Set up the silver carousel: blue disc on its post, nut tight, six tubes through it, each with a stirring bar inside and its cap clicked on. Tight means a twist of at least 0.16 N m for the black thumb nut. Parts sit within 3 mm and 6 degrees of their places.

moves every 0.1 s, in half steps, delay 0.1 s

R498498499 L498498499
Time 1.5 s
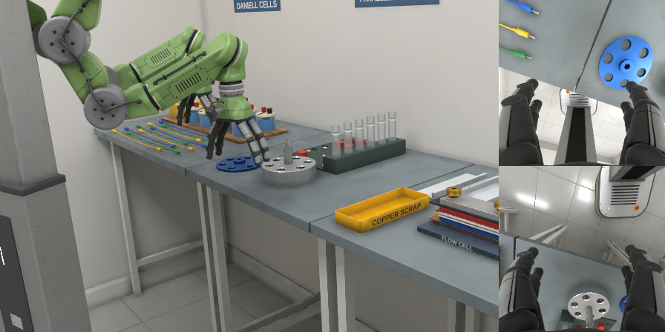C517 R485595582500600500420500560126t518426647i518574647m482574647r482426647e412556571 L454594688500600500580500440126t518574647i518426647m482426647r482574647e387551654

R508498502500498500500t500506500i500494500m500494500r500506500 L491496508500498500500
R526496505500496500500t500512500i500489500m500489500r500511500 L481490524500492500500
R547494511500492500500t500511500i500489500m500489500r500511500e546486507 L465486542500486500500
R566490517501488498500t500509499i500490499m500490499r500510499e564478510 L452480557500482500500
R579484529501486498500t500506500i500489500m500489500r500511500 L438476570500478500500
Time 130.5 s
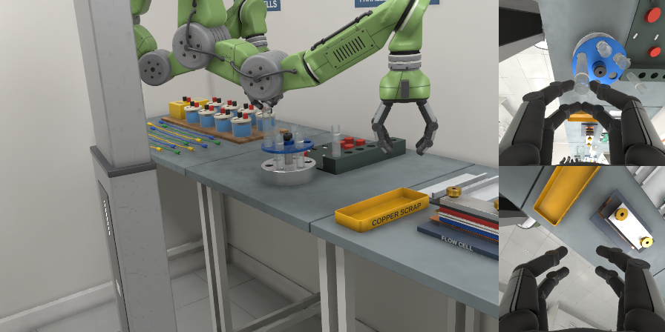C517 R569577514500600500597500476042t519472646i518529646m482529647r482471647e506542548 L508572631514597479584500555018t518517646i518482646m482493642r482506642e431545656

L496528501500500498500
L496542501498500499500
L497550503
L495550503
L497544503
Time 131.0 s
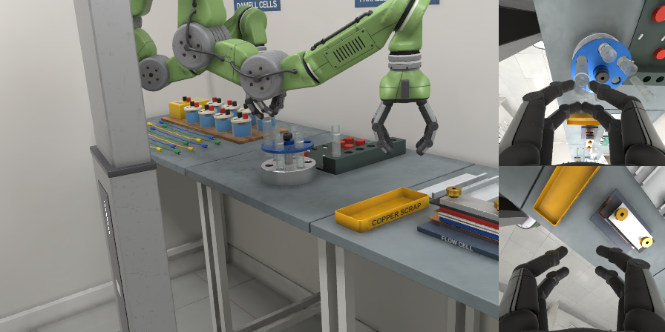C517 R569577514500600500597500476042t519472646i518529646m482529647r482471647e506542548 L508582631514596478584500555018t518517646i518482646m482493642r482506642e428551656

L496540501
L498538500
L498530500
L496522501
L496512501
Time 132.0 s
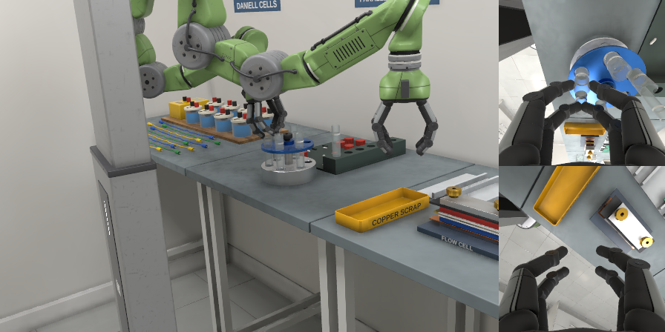C517 R569577514500600500597500476042t519472646i518529646m482529647r482471647e506542548 L508593631514596478583500555019t518517646i518482646m482493643r482506643e426554657

L498498500500496498500t500502500m500499500r500501500
L496486501t500502500i500499500m500498500r500502500
L499472502t500502500i500498500m500497500r500503500e506488499
L509460504498498499500t500505500i500494500m500491501r500509501e516484496
L524454506498494499500t500505500i500494500m500488502r500513502
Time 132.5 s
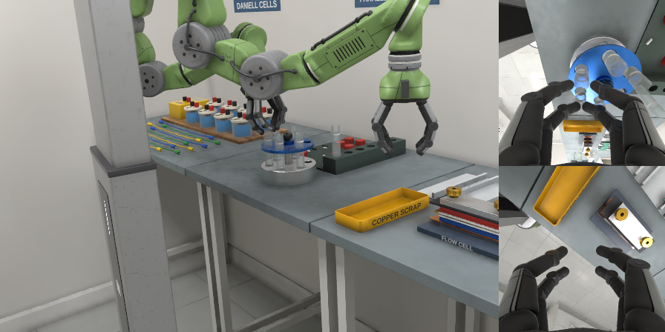C517 R569577514500600500597500476042t519472646i518529646m482529647r482471647e506542548 L509588631516596478582500557026t518521646i518478646m482489643r482511643e426552657

L548460511495490497500t500504500i500496500m500488503r500513503
L574472515493486496500m500491502r500509502
L593486518492484494500
L604496520494484493500m500497501r500503501
L604502520494484493500
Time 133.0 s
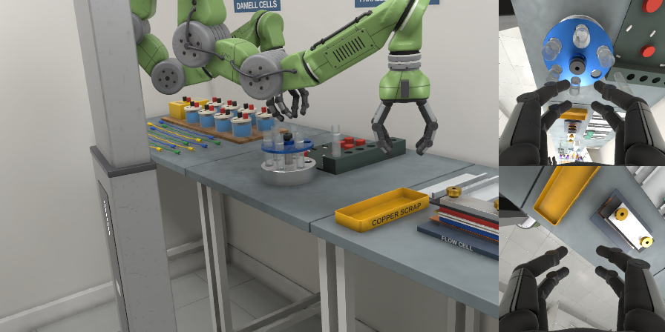C517 R569577514500600500597500476042t519472646i518529646m482529647r482471647e506542548 L529582634522594475575500567034t518525646i518475646m482476646r482524646e444552654

L600508520494484491500
L589512519494484491500
L578512516494486491500
R496498501 L563514513494486491500
L546516511494488491500
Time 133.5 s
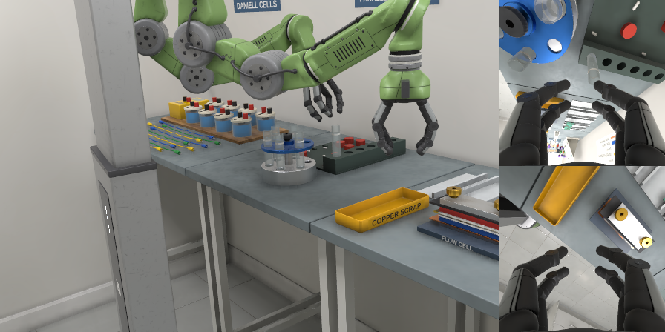C517 R569577514500600500597500476042t519472646i518529646m482529647r482471647e506542548 L553585639531591473565501576034t518525646i518475646m482475646r482525647e460553655

L526518506497492495500
L511516503499496496500
L502510501
hold
hold
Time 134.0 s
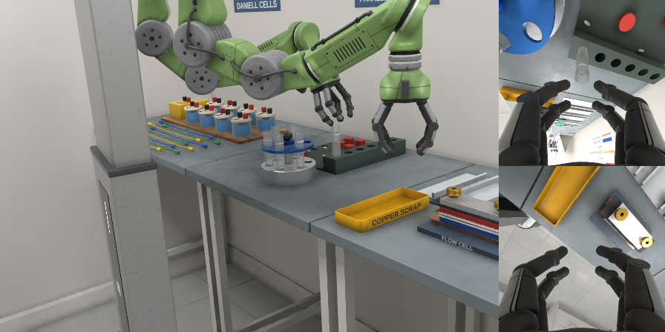C517 R569577514500600500597500476042t519472646i518529646m482529647r482471647e506542548 L557588639534590473562500578034t518525646i518475646m482475646r482525647e462554655

hold
Lt500503500i500497500m500497500r500504500
Lt500504500i500496500m500496500
hold
hold
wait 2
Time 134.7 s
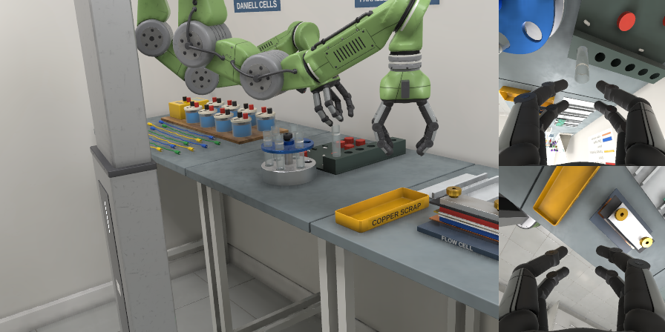C517 R569577514500600500597500476042t519472646i518529646m482529647r482471647e506542548 L557588639534590473562500578042t518529646i518471646m482471646r482529647e461554655

L496512501t500495500i500505500m500506500r500494500
L496524501t500489500i500511500m500511500r500489500
L496528501t500489500i500511500m500512500r500488500
L497522503t500490500i500511500m500511500r500490500
L496514501t500497500i500504499m500505499r500495499
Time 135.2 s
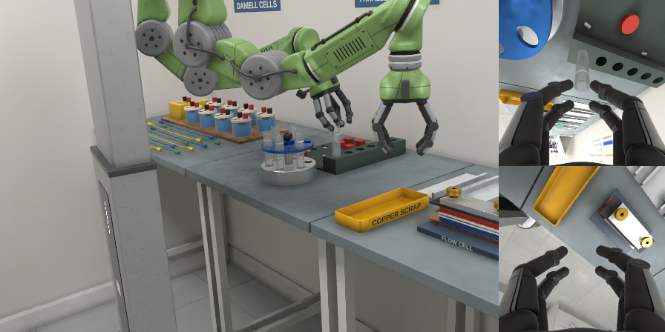C517 R569577514500600500597500476042t519472646i518529646m482529647r482471647e506542548 L557593640534590473562500578020t518518647i518481647m482483647r482517647e460555655

Lt500494497i500510496m500509496r500491496
Lt500490496i500516494m500513494r500486494
L498502500500502500500t500489496
Lt500488496i500516494m500508497r500492497
L499498502500502500500
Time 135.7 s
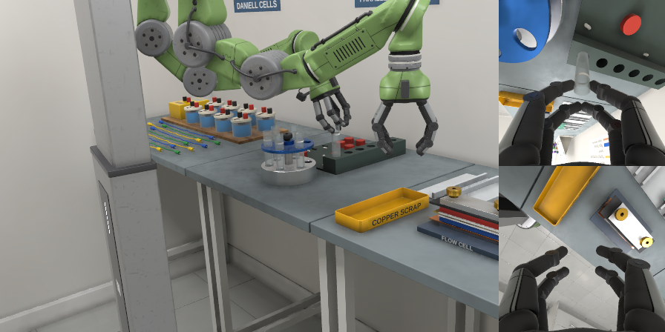C517 R569577514500600500597500476042t519472646i518529646m482529647r482471647e506542548 L557594639534590472563500578018t518517646i518483646m482494642r482506642e460556655

L497488503
L496474501
L498456500
L498442500
L494430500500502500500
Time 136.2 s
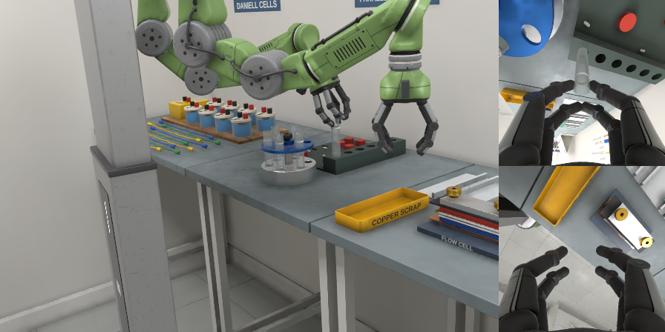C517 R569577514500600500597500476042t519472646i518529646m482529647r482471647e506542548 L557586640534590472563500577018t518517646i518483646m482494642r482506643e462554655

L485422498500504500500
L463426491500506500500
L438438484500508500500
L427454481500510500500
L427470481500512500500
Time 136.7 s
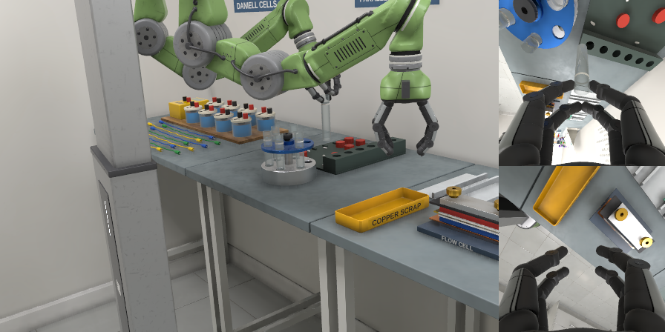C517 R569577514500600500597501476042t519472646i518529646m482529647r482471647e506542548 L546569637533590471568499574018t518517646i518483646m482494642r482506643e458550655

L438486482499512502500
L449496486499510502500
L467504492500508502500
L483510496
L492508500
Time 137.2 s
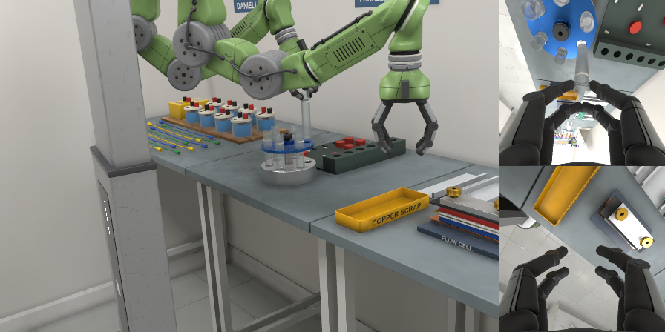C517 R569577514499600500597501476042t519472646i518529646m482529647r482471647e506542548 L535568633530590468573500568018t518517646i518483646m482494642r482506643e450551654

hold
hold
hold
hold
hold
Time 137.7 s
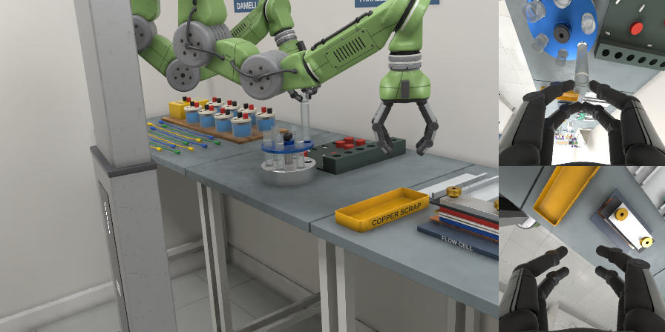C517 R569577514500600500597500476042t519472646i518529646m482529647r482471647e506542548 L535569633530590468573500568018t518517646i518483646m482494642r482506643e449551654

hold
L499502502
L497508503
L496514501
L496516501
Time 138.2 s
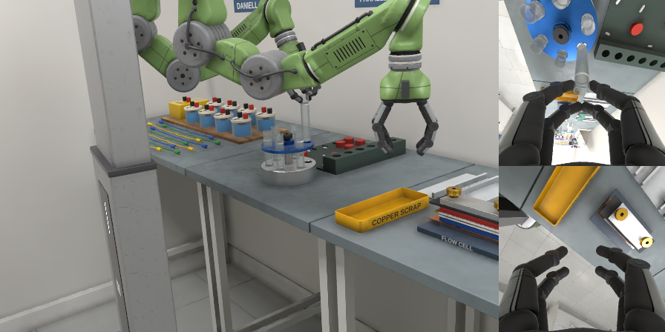C517 R569577514500600500597500476042t519472646i518529646m482529647r482471647e506542548 L535571633530590468573500568018t518517646i518483646m482494642r482506643e449552655

L496510501
hold
hold
hold
L498512500
L498528500
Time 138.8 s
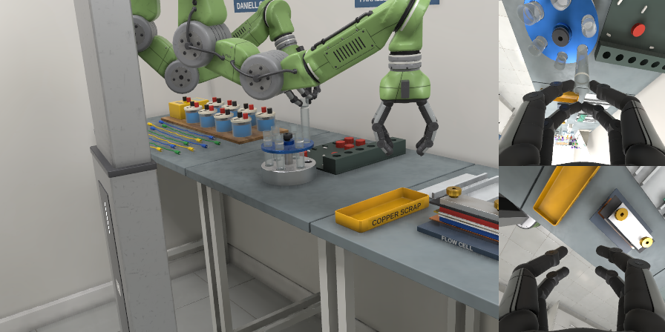C517 R569577514500600500597500476042t519472646i518529646m482529647r482471647e506542548 L535572633530590468573500568018t518517646i518483646m482494642r482506643e448552655

L498542500
L497550503500500498500t500488495i500515495
L497548503
L496542501
L498540500
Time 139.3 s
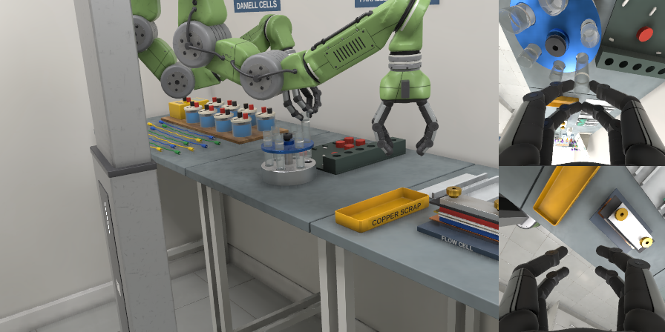C517 R569577514500600500597500476042t519472646i518529646m482529647r482471647e506542548 L535584633530590468573500568018t518516646i518482646m482494642r482506643e444556655

L496538501
L496532501
L496522501
L498512500
hold
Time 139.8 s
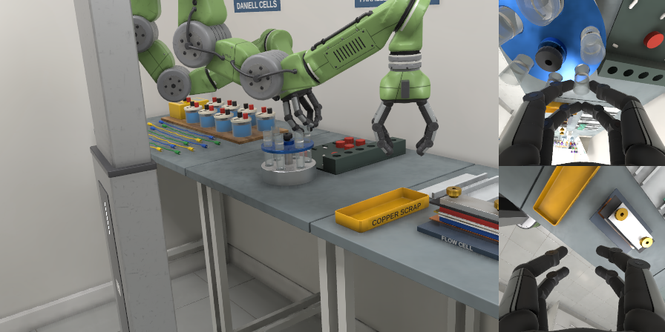C517 R569577514500600500597500476042t519472646i518529646m482529647r482471647e506542548 L535592633530590468573500568018t518516646i518482646m482494642r482506643e442558655

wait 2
Lt500494498i500508498m500503499r500497499
L497500503500498500500t500501500i500501500m500501500r500499500
L497500503500496500500i500499500m500499500r500501500
Lt500501500i500498500m500498500r500502500
L498492500t500501500i500498500m500498500r500502500
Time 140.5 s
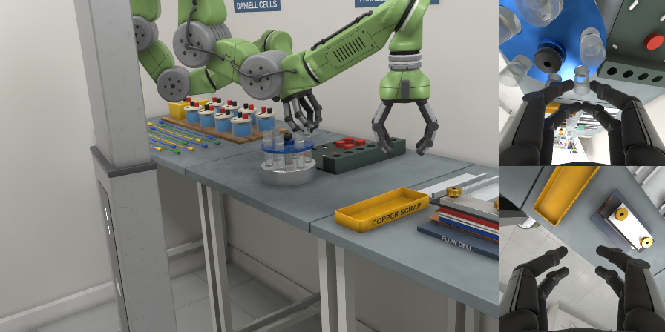C517 R569577514500600500597500476042t519472646i518529646m482529647r482471647e506542548 L535593633531590469572500570021t518518646i518481647m482493643r482507643e442558655

L498482500t500503500i500497500m500497500r500503500
L498472500t500507500i500493500m500488502r500512502
L498468500i500495500m500486503r500514503
L498468500i500498500m500488503r500512503
L496472501m500493502r500507502
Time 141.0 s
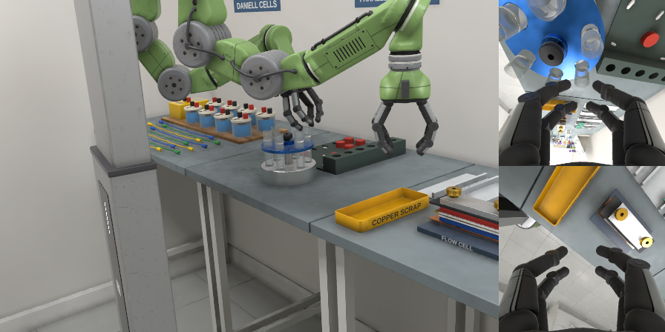C517 R569577514500600500597500476042t519472646i518529646m482529647r482471647e506542548 L535587633531590469572500570034t518525646i518474647m482480645r482519645e443557655

L496482501m500496501r500504501
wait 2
Lm500499500r500501500
Li500499500m500499500r500501500
Lt500507502i500493502m500492502r500508502
Lt500523505i500477504m500477504r500523504
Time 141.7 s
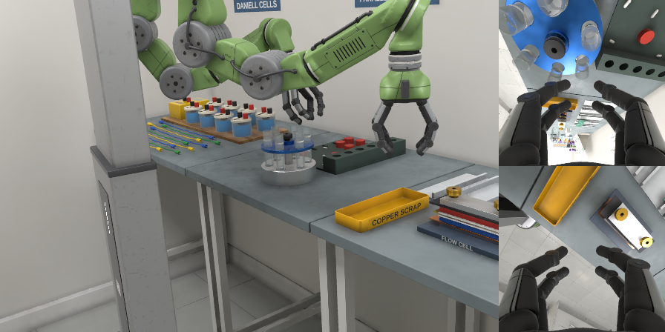C517 R569577514500600500597500476042t519472646i518529646m482529647r482471647e506542548 L535584633531590469572500570035t518526647i518474647m482474647r482525647e444556655

Lt500535503i500462502m500462502r500538502
Lt500538498i500461498m500461498r500539498
Lt500525496i500473496m500473496r500527496
Lt500513496
Lr500504498
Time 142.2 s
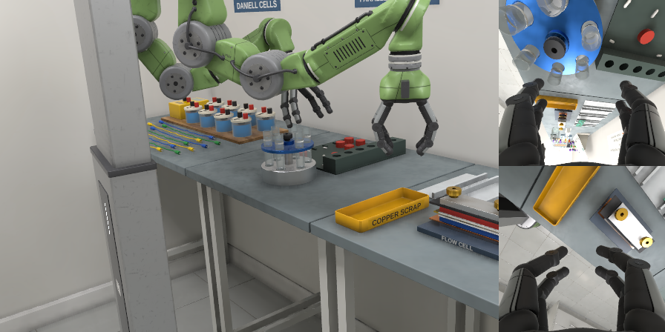C517 R569577514500600500597500476042t519472646i518529646m482529647r482471647e506542548 L535584633531590469572500570126t518572648i518428648m482428648r482572648e444556655

Li500499499m500499499
hold
Lt500498501i500501500m500501500r500499500
L499494502500498502500t500490500i500506500m500506500r500494500
L499486504503498503500t500488500i500512500m500512500r500489500
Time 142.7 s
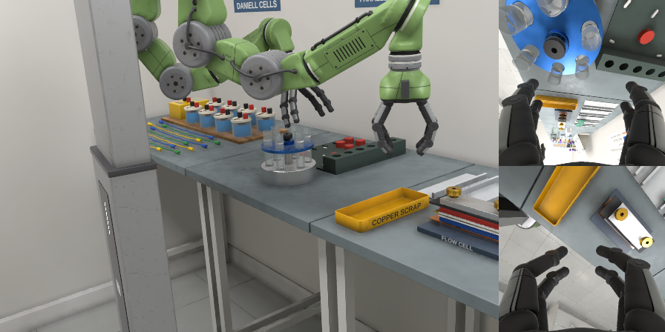C517 R569577514500600500597500476042t519472646i518529646m482529647r482471647e506542548 L535584633530590469572500570126t518573647i518427647m482427647r482572647e444556655

L500480510505496505500t500490499i500511499m500511499r500489499
L502478518508496506500t500493499i500510499m500510499r500489499e518480500
L505482530508496506500t500494500i500511500m500511500r500489500
L505488538506496507500t500495500i500512500m500512500r500488500
L507496546506496509500t500494500i500512500m500512500r500487499
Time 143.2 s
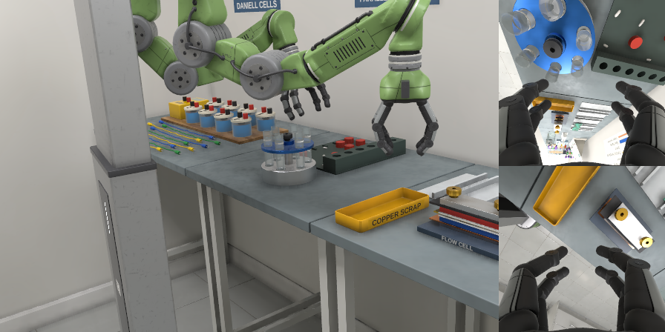C517 R569577514500600500597500476042t519472646i518529646m482529647r482471647e506542548 L536580638527593475569500572095t518557646i518446647m482446647r482554647e449552655

L511502553508496508500t500493500i500512495m500512495r500488495
L514510558508496508500t500492500i500512490m500512490r500487489
L515514560508496506500t500492500i500513485m500513485r500487486
L513522561508496506500t500491496i500511489m500511489r500489490
L513530561508496508500t500491492i500510494m500511494r500490495
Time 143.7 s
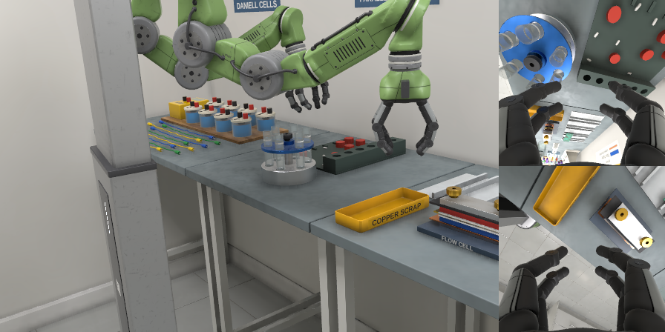C517 R569577514500600500597500476042t519472646i518529646m482529647r482471647e506542548 L540582653521596481567500574062t518545646i518467634m482467634r482532634e456550657

L513536561508496508500t500491488i500509498m500509498r500492498
L512538557508496506500t500489488i500506499m500506499
L511544551508496506500t500490493m500503500
L510550547508494506500t500492496
L508554541508494506500t500502502i500501500m500501500r500499500
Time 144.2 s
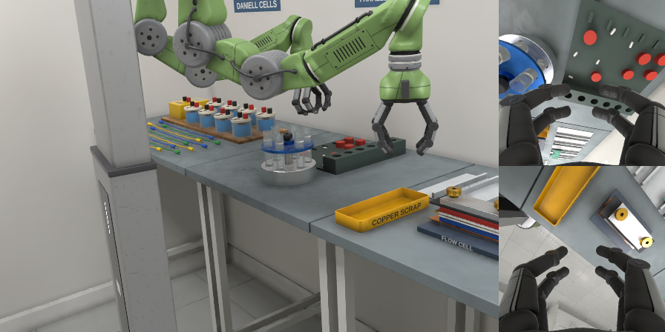C517 R569577514500600500597500476042t519472646i518529646m482529647r482471647e506542548 L544593668514598488564500577036t518528631i518477630m482477631r482523631e462550660

L507556537508496508500t500498498i500507497m500507497r500493497
L507556529506496509500t500496499i500501500m500501500r500499500
L506556523506496507500t500493497i500504498m500504498r500496498
L502554518508496506500t500497500i500497501m500497501r500503501
L499548513508496506500i500497501m500497501r500503501
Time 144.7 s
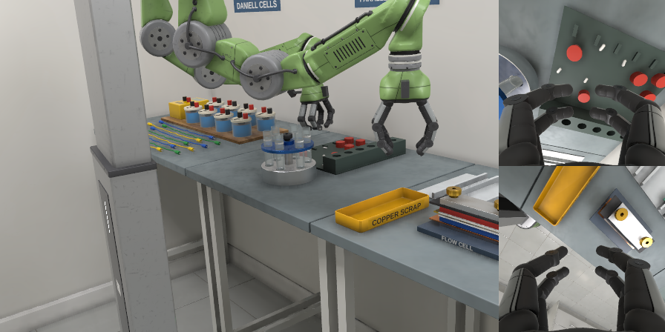C517 R569577514500600500597500476042t519472646i518529646m482529647r482471647e506542548 L546608676506600494561501579026t518523630i518481629m482481629r482519629e467552662

L500542508506496507500t500500501
L499538504505496505500
L499530502505498503500
L498526500503498503500
L498520500
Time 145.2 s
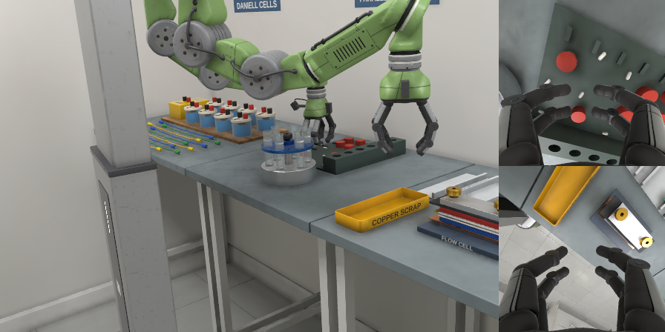C517 R569577514500600500597500476042t519472646i518529646m482529647r482471647e506542548 L546619678501600499559500581029t518523631i518477630m482478630r482522630e470553662

L496514501
hold
hold
L498498500
hold
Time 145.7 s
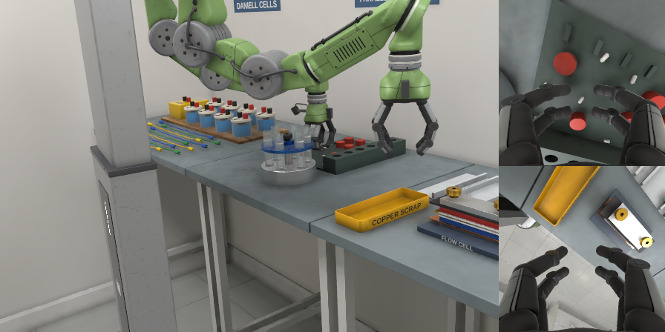C517 R569577514500600500597500476042t519472646i518529646m482529647r482471647e506542548 L546622677500600499558500581029t518523631i518477630m482478630r482522630e470553662

hold
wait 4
L496512501t500494500i500504500m500505500r500495500
L496526501502500500500
L496528501t500495500i500504500m500505500
L496524501t500497500i500504500m500505500r500495500
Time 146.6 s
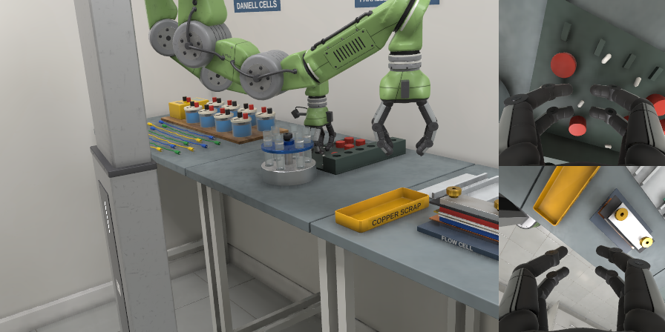C517 R569577514500600500597500476042t519472646i518529646m482529647r482471647e506542548 L546626678500600500558500581020t518517631i518481630m482482630r482518630e471554662

L496514501i500504500m500505500r500495500
L496506501t500498500i500504500m500505500r500495500
L498500500t500497500i500504500m500505500r500495500
L498500500500498500500t500496500i500504500m500505500r500495500
L498500500500496500500t500496500i500504500m500505500r500495500
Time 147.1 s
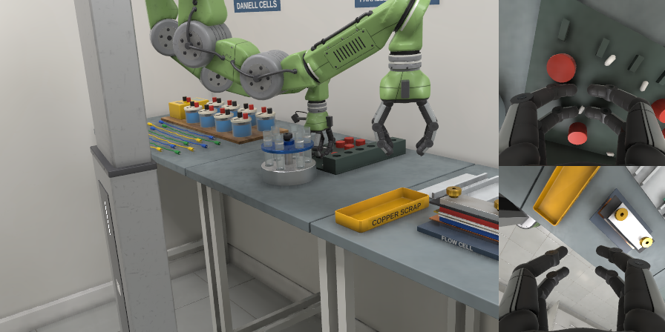C517 R569577514500600500597500476042t519472646i518529646m482529647r482471647e506542548 L546628678500600500558500582010t518513631i518487630m482490630r482511630e471554662

Lt500496500i500504500m500505500r500495500
L496500501500496500500t500496500i500504501m500499500r500501500
Lt500496500i500504501r500501500
L496500501500498500500t500496499i500505500m500500499
L498500500500498500500t500500499i500501499m500502499r500498499
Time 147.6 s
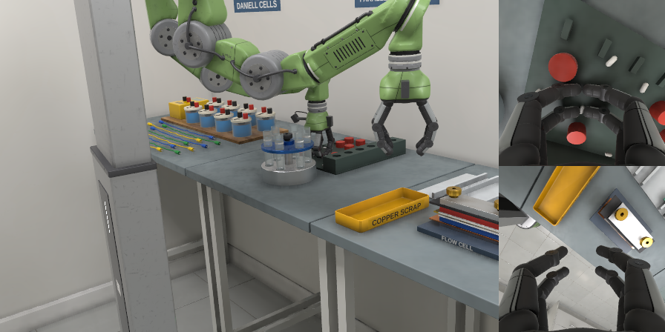C517 R569577514500600500597500476042t519472646i518529646m482529647r482471647e506542548 L546628677500600500555500583000t518507631i518492631m482490631r482510631e471555662

L498500500500496500500t500499498i500503497m500505497r500495497
L498498500i500504497m500506497r500494497
L496484501t500498499
L496470499m500505498
L495452497
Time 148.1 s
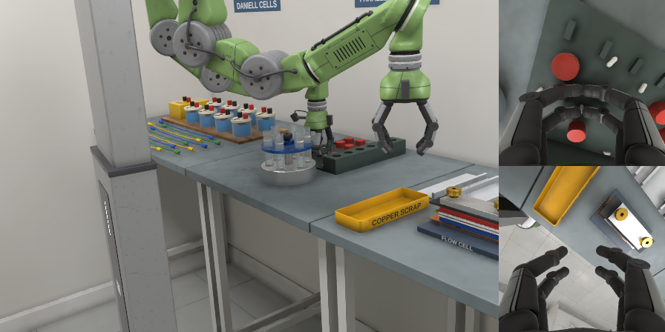C517 R569577514500600500597500476042t519472646i518529646m482529647r482471647e506542548 L546625677500600500554500584000t518507630i518494629m482492630r482509630e470554661

L490438494
L484422485498502500500t500499500i500501500m500503499r500497499
L475414473498504500500
L461412460
L450414449500502500500t500500499
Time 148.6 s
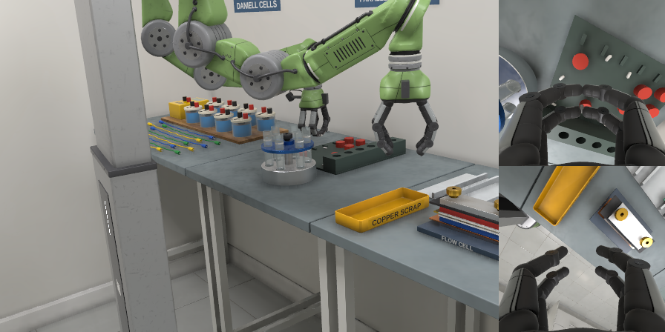C517 R569577514499600500597501476042t519472646i518529646m482529647r482471647e506542548 L540605672501600500555500583000t518507630i518494630m482492630r482509630e464552659

L444422440500504502500
L440432434
L441450436499502502500t500499500
L442466440499502502500t500498499i500503498m500505497r500495497
L450488449499504502500
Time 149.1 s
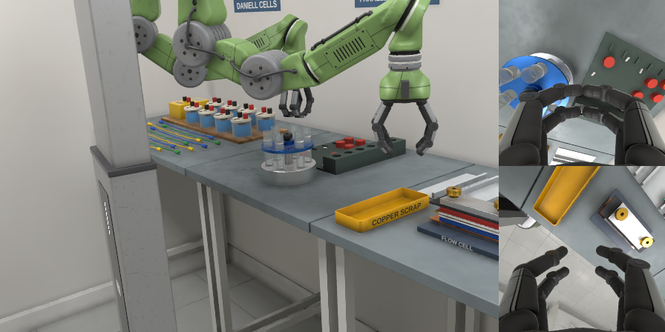C517 R569577514500600500597500476042t519472646i518529646m482529647r482471647e506542548 L526589655501600501557499582000t518507630i518494630m482492630r482509630e451548655

L461506460t500499499i500501499m500503498r500497498
L478518479t500499500
L490520492
L496514499m500503499
hold
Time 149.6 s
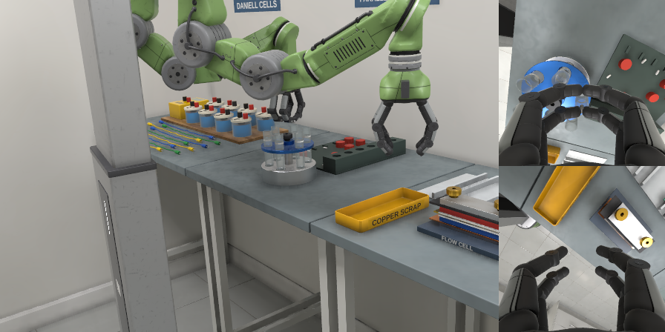C517 R569577514500600500597500476042t519472646i518529646m482529647r482471647e506542548 L521592650500600500558500581000t518507630i518493630m482492630r482509630e447550654

hold
hold
L498498500
L498494500t500502500i500499500m500500499r500500499
L499484502t500508501i500492501m500494500r500506500
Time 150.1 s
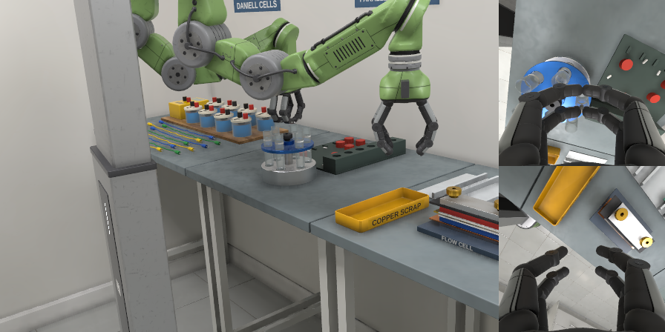C517 R569577514500600500597500476042t519472646i518529646m482529647r482471647e506542548 L521592650500600500558500581000t518507630i518493630m482492631r482509630e447550654

L499474502500504498500t500512502i500487501m500489500r500511501
L506468507497514495500t500511501i500488501m500489501r500511501
L514470513494526491500m500493500
L521474519489532490500t500502499r500503500e507486504
L527480524489534488500
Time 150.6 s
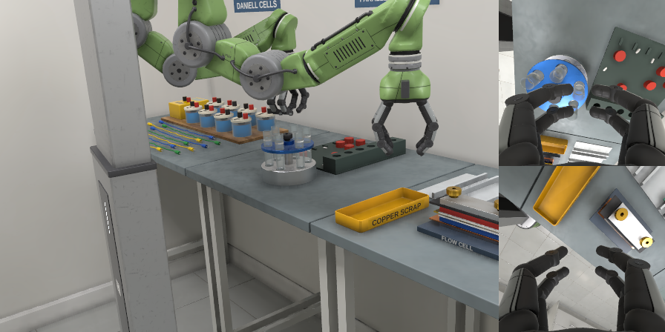C517 R569577514500600500597500476042t519472646i518529646m482529647r482471647e506542548 L524585652505600495571500571025t518521631i518480631m482480631r482520631e448547655

L534490531489534488500
L539502534487534491500
L536524530488534493500
L529542526487534491500
L519556520487534491500
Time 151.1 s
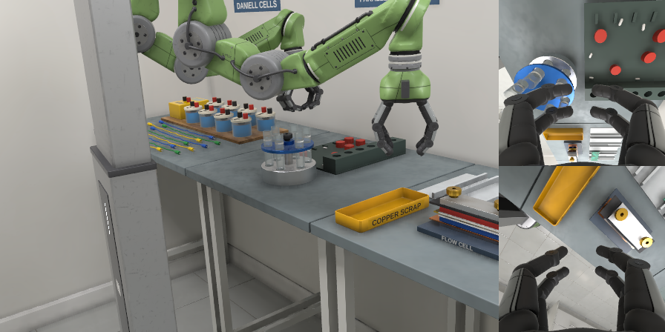C517 R569577514500600500597500476042t519472646i518529646m482529647r482471647e506542548 L534589659509598481589501545025t518520630i518479631m482480631r482521631e455547658

L510562516486534493500
L502564510486534493500
L500566506486532495500
L497568505491524496500
L497568503493516498500
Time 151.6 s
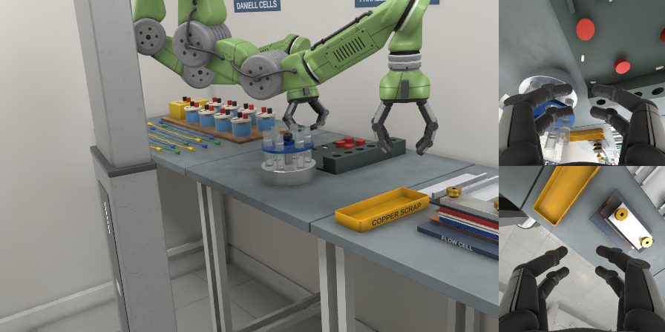C517 R569577514500600500597500476042t519472646i518529646m482529647r482471647e506542548 L536606661505594467598501517025t518520630i518479631m482480631r482521631e458551661

L497564503
L498556500
L496542501
L496526501
L496512501
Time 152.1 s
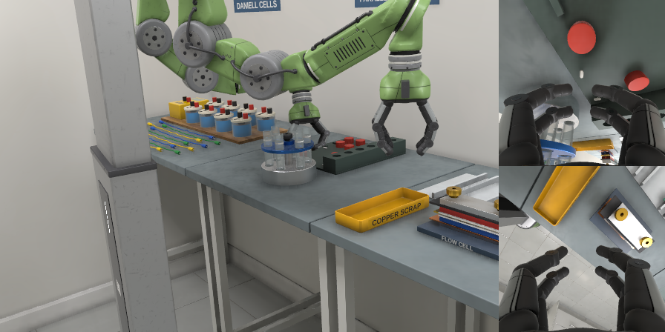C517 R569577514500600500597500476042t519472646i518529646m482529647r482471647e506542548 L536619661505594466599500514025t518520630i518479631m482480631r482521631e459554661

hold
hold
hold
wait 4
L498512500t500493500i500505500m500505500r500495500
L498526500
